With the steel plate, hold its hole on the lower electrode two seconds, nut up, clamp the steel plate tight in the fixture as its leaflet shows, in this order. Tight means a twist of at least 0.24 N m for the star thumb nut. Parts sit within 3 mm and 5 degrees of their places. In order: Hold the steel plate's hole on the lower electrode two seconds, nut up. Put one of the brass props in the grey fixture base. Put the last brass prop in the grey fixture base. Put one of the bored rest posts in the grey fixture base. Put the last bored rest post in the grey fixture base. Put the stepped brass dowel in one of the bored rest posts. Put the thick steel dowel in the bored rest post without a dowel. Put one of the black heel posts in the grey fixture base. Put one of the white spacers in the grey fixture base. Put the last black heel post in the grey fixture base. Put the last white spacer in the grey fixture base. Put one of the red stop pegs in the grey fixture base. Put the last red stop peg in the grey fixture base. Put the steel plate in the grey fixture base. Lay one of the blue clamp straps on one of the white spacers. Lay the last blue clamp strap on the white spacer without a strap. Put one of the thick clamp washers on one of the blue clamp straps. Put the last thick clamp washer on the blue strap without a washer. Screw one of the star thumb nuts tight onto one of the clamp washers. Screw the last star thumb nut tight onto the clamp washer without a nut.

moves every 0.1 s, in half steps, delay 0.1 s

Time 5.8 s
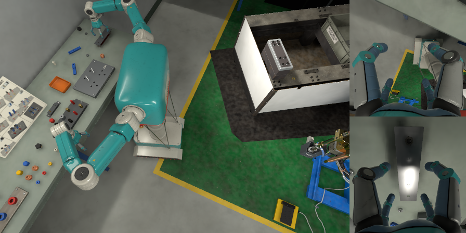C567 R350803563500600500537500407088t500450623i551500623m500551623r449500623e421741557 L357788333500600500432500574099t500556623i557500623m500444623r444500623e401725277

hold
hold
R503526503500500502500
R505556503
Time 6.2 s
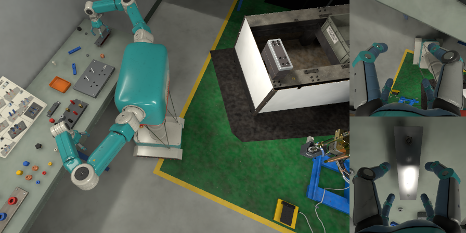C567 R350806563500600500537500407088t500450623i551500623m500551623r449500623e421741557 L357788333500600500432500574099t500556623i557500623m500444623r444500623e401725277

R505558503
R502544500t500505500i496500500m500496500r504500500
R502524499t500513500i488500500m500488500r512500500
R502508500
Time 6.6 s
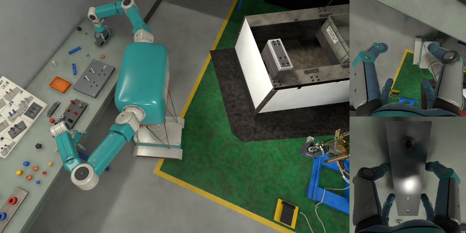C567 R350816563500600500537500407079t500455623i547500623m500547623r453500623e421746557 L357788333500600500432500574099t500556623i557500623m500444623r444500623e401725277

Rt500501500i498500500m500498500r502500500
Rt500505500i492500499m500492499r508500499
Rt500507499i490500498m500490498r510500498
hold
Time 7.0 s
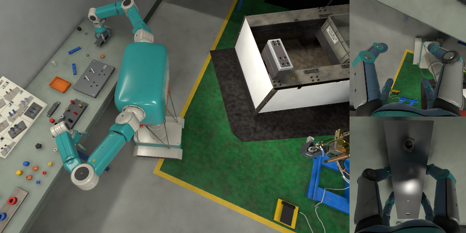C567 R350817563500600500537500407061t500463623i537500623m500537623r463500623e421746557 L357788333500600500432500574099t500556623i557500623m500444623r444500623e401725277

Rt500507499i492500499m500492499r508500499
Rt500498500i503500501m500504501r496500501
Rt500498501m500505502r494500502
R502492500t500497501i504500501m500506501r493500501
R502488500t500500501i499500500m500499500r501500500
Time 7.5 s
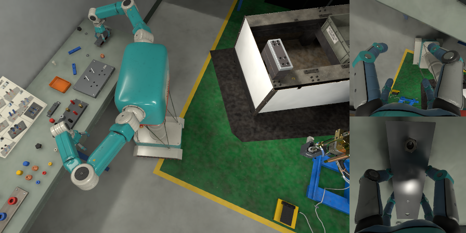C567 R350817563500600500537500407061t500462623i537500623m500537623r464500623e421746557 L357788333500600500432500574099t500556623i557500623m500444623r444500623e401725277

R502484500t500501500r502500500
R500478500t500506499i492500499m500492499r508500499
R500472500t500507498i491500498m500490498r509500498
R502468500t500508498i491500498r509500498
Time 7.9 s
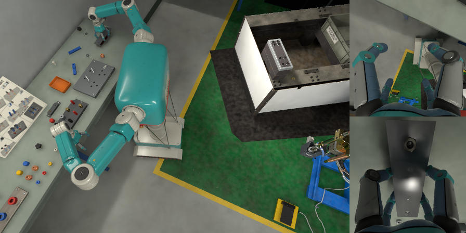C567 R350814563500600500537500407058t500463623i535500623m500535623r466500623e421745557 L357788333500600500432500574099t500556623i557500623m500444623r444500623e401725277

R502466500
R502466499500502500500t500505499m500495499r504500499
R502464499500516500500
R502462499500532500500
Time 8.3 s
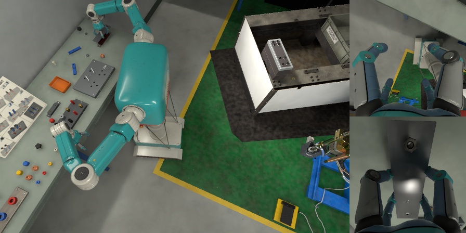C567 R350806563499600500532500405054t500465623i534500622m500532622r469500622e422742557 L357788333500600500432500574099t500556623i557500623m500444623r444500623e401725277

R509456498500550498500
R514452493500564500500
R523452489500572500500
R530456486500574500500e529464507
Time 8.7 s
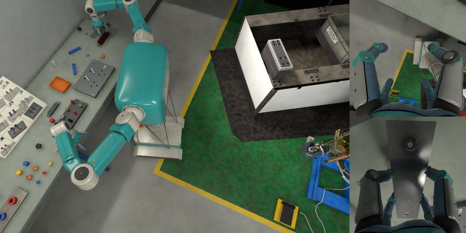C567 R353797562499600500487500401054t500465623i534500622m500532622r469500622e426737559 L357788333500600500432500574099t500556623i557500623m500444623r444500623e401725277

R536462486500572498500
R539468482500574498500
R544476479500574500500i493499499m501495499r504499500
R546478480500574500500i493499499m501495499r503499500
